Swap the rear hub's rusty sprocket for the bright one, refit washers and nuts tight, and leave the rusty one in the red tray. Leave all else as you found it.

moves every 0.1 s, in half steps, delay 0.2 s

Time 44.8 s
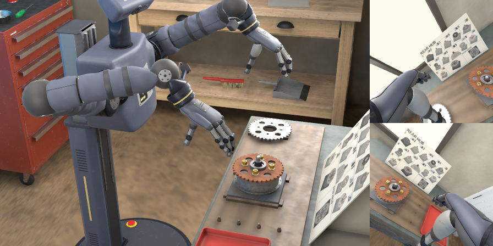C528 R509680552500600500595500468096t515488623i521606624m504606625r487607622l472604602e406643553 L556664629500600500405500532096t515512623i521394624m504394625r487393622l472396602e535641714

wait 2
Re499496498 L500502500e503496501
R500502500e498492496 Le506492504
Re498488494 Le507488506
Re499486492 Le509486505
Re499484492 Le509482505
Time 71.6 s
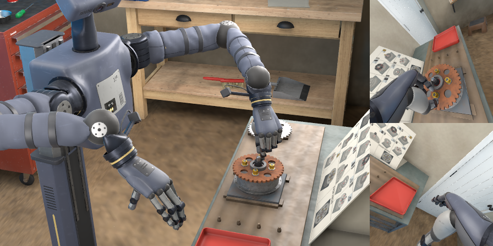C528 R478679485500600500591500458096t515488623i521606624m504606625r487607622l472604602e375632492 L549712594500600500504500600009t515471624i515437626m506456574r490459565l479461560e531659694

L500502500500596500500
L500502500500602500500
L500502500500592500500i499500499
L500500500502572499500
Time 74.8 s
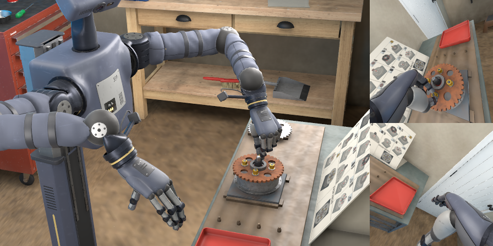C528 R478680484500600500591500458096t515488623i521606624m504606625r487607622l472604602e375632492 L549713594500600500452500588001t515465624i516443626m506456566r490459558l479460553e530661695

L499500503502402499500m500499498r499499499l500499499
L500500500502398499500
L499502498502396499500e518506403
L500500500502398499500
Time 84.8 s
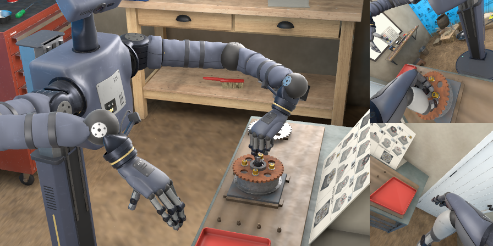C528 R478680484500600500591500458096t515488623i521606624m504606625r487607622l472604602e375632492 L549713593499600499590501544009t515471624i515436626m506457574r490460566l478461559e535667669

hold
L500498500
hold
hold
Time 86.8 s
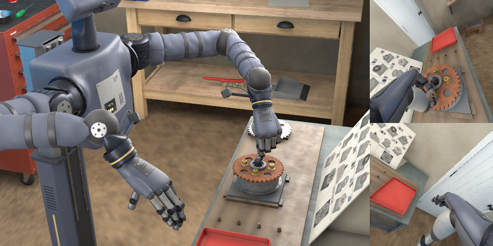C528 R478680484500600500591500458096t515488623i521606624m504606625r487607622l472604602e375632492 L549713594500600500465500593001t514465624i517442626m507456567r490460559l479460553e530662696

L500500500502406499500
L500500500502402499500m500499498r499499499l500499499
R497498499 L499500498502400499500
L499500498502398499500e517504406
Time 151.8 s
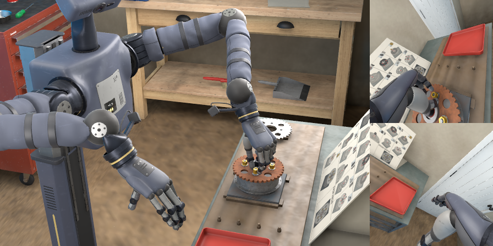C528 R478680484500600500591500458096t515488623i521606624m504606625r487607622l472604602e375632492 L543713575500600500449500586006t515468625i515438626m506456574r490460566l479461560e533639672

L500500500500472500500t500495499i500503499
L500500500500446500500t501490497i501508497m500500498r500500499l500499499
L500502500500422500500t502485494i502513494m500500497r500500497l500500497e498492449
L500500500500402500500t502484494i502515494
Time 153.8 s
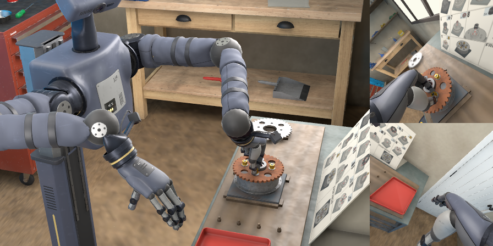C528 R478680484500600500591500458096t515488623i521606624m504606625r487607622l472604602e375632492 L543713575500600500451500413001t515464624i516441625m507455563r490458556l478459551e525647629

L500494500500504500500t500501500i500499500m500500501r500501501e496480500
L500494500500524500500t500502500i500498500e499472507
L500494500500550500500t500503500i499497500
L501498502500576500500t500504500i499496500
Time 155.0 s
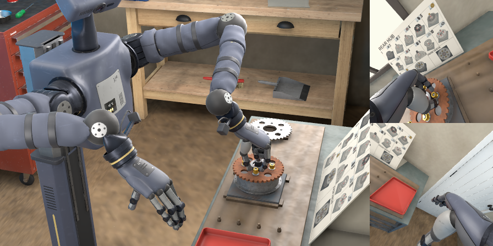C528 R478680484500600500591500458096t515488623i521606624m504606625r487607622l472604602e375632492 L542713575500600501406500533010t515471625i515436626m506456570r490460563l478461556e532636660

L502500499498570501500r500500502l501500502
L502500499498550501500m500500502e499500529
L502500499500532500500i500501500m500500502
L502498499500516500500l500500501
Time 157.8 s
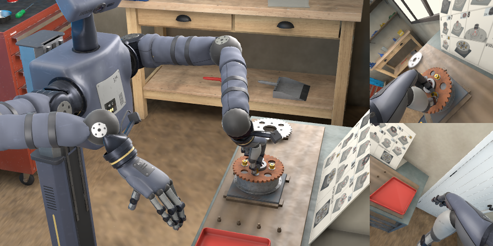C528 R478679484500600500591500458096t515488623i521606624m504606625r487607622l472604602e375632492 L543713575500600500451500413001t514465624i516442625m507456564r490459557l478459551e525646629

L500496500t501496499i501504499m500501501r501500500
L500492500500504500500t500501500i500499500r501501501l500501501
L500494500500524500500t500502500i500498500
L500496500500550500500t500503500i499497500
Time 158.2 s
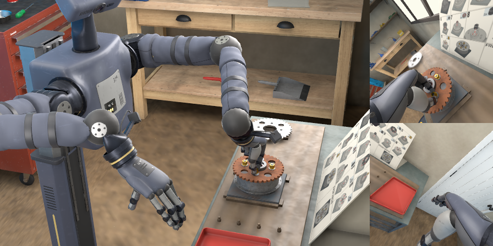C528 R478680484500600500591500458096t515488623i521606624m504606625r487607622l472604602e375632492 L543713575500600500450500414003t514466624i516441626m507456563r491459557l478458551e525645629

L501498502500574500500t500504500i499497500e513470542
L501498502500592500500
L499500503500600500500m500500504r499500503l501501502
L498500501500600500500i500499500r499501504l501501504e519478577
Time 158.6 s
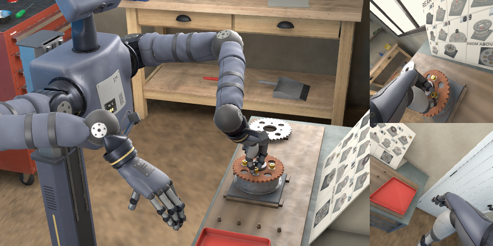C528 R478680484500600500591500458096t515488623i521606624m504606625r487607622l472604602e375632492 L543712574500600500413500450008t514470624i515437626m507456564r491460557l478459552e528640638

L500500500498600501500l500501503
L500500500498600501500m499500507r500499504l501502503e516490589
L499500503500600500500r500499504l501501503
L499500503500598500500t501500500
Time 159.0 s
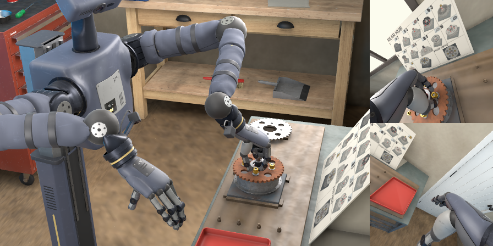C528 R478680484500600500591500458096t515488623i521606624m504606625r487607622l472604602e375632492 L543713574500600500403500524009t514470624i515436626m507456569r490460562l478461555e532637656

L501500502498586501500m500500502r500500502e504506570
L502500499498572501500r500500502l500500501
L504498498498550501500l500500501
L502498499499530503500l500500501
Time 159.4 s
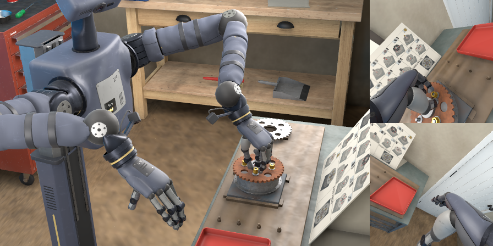C528 R478680485500600500591500458096t515488623i521606624m504606625r487607622l472604602e375632492 L542713575501600501433500574009t515470624i515436626m506457574r490460565l479461558e533637670

L502500499499514503500
hold
hold
L498500501500500500500
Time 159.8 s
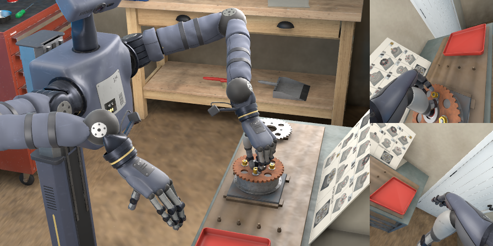C528 R478679484500600500591500458096t515488623i521606624m504606625r487607622l472604602e375632492 L543712574500600500449500586009t515470624i515436626m506457574r490460566l479461559e533638672

Lt500496500i501505500
L501504502t500495500i501506500
L501506502i501506500
L500504500500498500500t500496500i500506500
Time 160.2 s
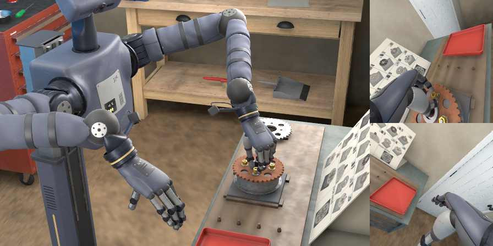C528 R478680484500600500591500458096t515488623i521606624m504606625r487607622l472604602e375632492 L543713575500600500449500586005t515468624i516440626m506457574r490460566l479461559e533638672

L500502500500494500500t500499500i500504499
L500502500500474500500t501493498i501509497m500500499r500500498l500499499
L498502501500448500500t501488496i502513495m500500497r500500497l500500498e499492472
L498502501502420499500t502486495i503515494l501500497
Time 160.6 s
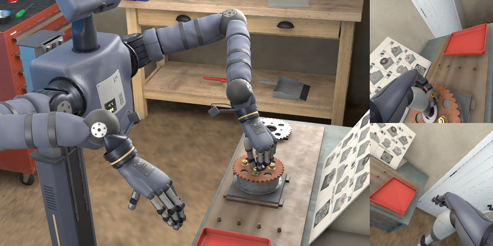C528 R478679484500600500591500458096t515488623i521606624m504606625r487607622l472604602e375632492 L543713574500600500442500581002t515466625i516442626m506457574r490460566l479461559e533639671

L500500500502402499500m500500497r500500497l501499497e496494424
L500500500500394500500m500500497r500500497l501499497e490494411
L500500500500392500500m500500497r500500497
L500500500502392499500m500500497r500500497l500500498e482512401
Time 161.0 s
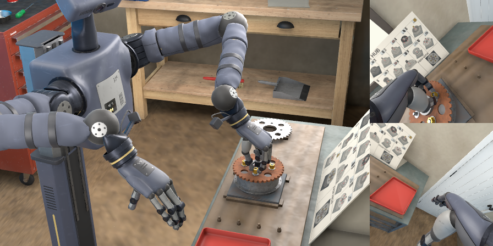C528 R478679484500600500591500458096t515488623i521606624m504606625r487607622l472604602e375632492 L543713575499600500404500527001t515466624i517443626m506456570r490460562l479460555e532637657

L499500498502392499500
L499500498502392499500i501513495m500500497r500499497l500500498e477524414
R500500500 L500500500503396501500
L499500498501410502500t504486496m500500497l500499498
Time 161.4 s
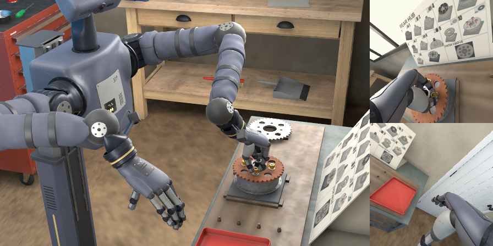C528 R478679484500600500591500458096t515488623i521606624m504606625r487607622l472604602e375632492 L543713575500600500414500449001t514466624i517443625m506456567r490459559l479460553e528641638

L499500498500432500500r499499498
L498500501500462500500
Lm500499498l500499499
hold
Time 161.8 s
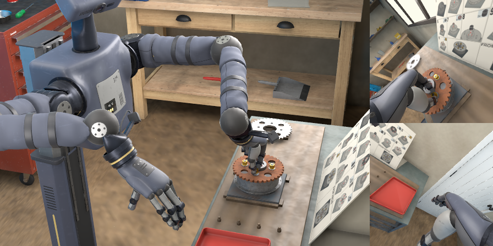C528 R478679484500600500591500458096t515488623i521606624m504606625r487607622l472604602e375632492 L543713575500600500451500413001t515465624i517443626m506456564r490458556l479459551e525647630

hold
L502496499t501493498i501507498m500500501r500499500
L502494499500504500500t499500500i500501500m500501501r500500501
L500494500500524500500t500502500i500499500r500501500e503482512
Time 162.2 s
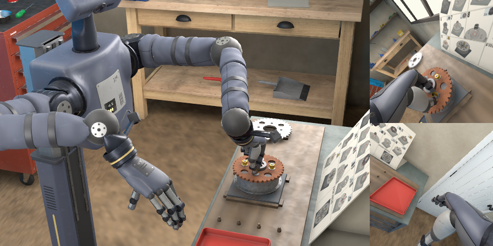C528 R478679484500600500591500458096t515488623i521606624m504606625r487607622l472604602e375632492 L543713575500600500450500413002t516466624i517442626m506455563r490458556l478458551e525647630

L500496500500550500500t500503500i500498500r500501500
L500498500500574500500t501504500i500497500
L500498500500592500500t500503500i499497500e518468558
L501500502500600500500t500501500
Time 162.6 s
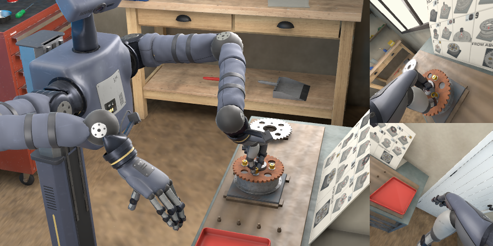C528 R478680484500600500591500458096t515488623i521606624m504606625r487607622l472604602e375632492 L543712574500600500424500435006t515469624i517439626m506456563r490459556l478458550e527643635

R501500502 L499500503498600501500i500498499m500500502r500500502l500502502e519474581
L499500503498600501500i500498499r500500504l500501503
L499498503500600500500t499500500i499499500m500500507r500501503l501502506
L500500500500600500500i499499500m500500505r500501506l501501505e512498590
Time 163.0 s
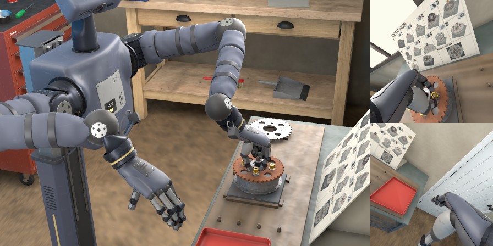C528 R478680484500600500591500458096t515488623i521606624m504606625r487607622l472604602e375633492 L543712575500600500401500515009t516470624i516436625m506456565r490459559l478460553e531637651

L500500500498598501500t500501500m500500503l500500503
L500500500498586501500m500500502r500500504l500500502
L502500499498570501500m500500502r500500502l500500502
L502500499499550503500m500500502r500500502e499500529
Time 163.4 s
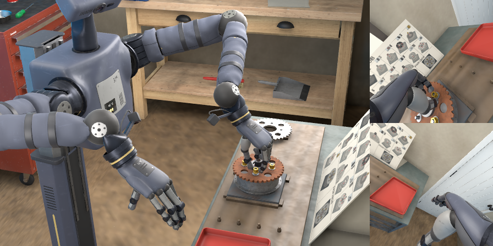C528 R478679484500600500591500458096t515488623i521606624m504606625r487607622l472604602e375632492 L542712575501600501428500569009t515470624i516436625m506457570r490460564l478460557e533638668

L502500499499532503500m500500502
L502500499498516501500m500500502l501500501
Lm500500502
Lm500500502
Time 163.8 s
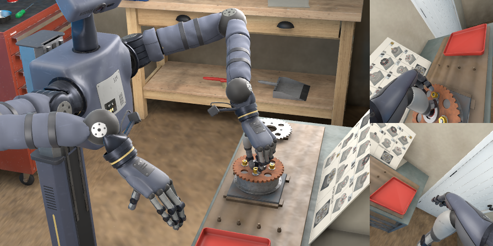C528 R478680484500600500591500458096t515488623i521606624m504606625r487607622l472604602e375632492 L543712574500600500450500586010t515471624i516436625m506457572r490460566l478461559e533638673

hold
Lt500496500i500503500
L500502500t500495500i500504500
L501506502502498499500i500504500
Lt499496500i500505500
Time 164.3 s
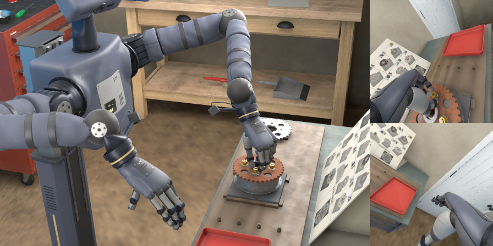C528 R478680484500600500591500458096t515488623i521606624m504606625r487607622l472604602e375632492 L543713575500600500449500586005t515467624i516438625m507457574r490460566l479461559e533639673

L500502500500494500500t500496500i501505500
L500500500500472500500t500499500i500501500
L498500501500448500500t501494498i501506498m500500499r500500499l500500499
L498502501500422500500t502489496i502511496m500500497r500500497l500500497e499492451
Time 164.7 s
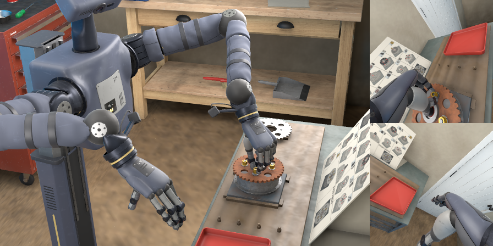C528 R478679484500600500591500458096t515488623i521606624m504606625r487607622l472604602e375632492 L543713575500600500437500578003t515466625i516440626m507457574r490460566l479461559e533639671

L499500498500402500500t502486495i502514495
L499500498500394500500t502488496m500500497r500500497e491496406
L499500498502392499500t502486496i502514495m500500497r500500497l501499498
L500498500502392499500m500500497l501499498e482510401
